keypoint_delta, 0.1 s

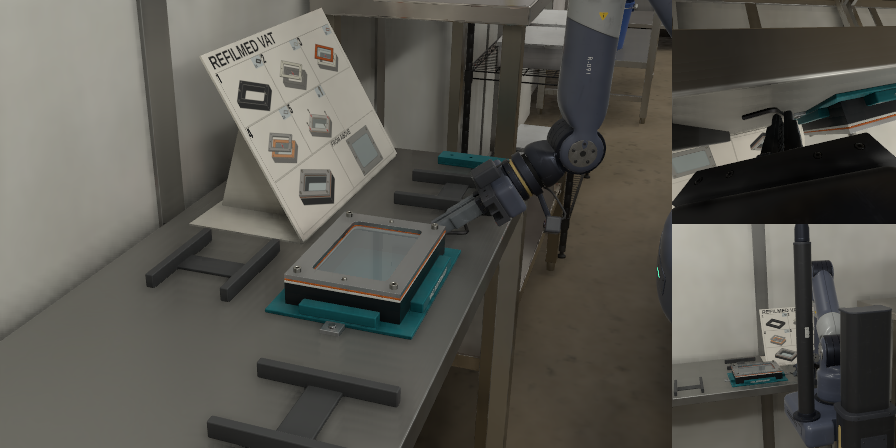R 152 507 1141, -83 56 0, 0 1 -100, 5. Base. Camera 1382, 0 40 91, 100 1 0

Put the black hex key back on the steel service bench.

R499500500501502530501503470 B500500500
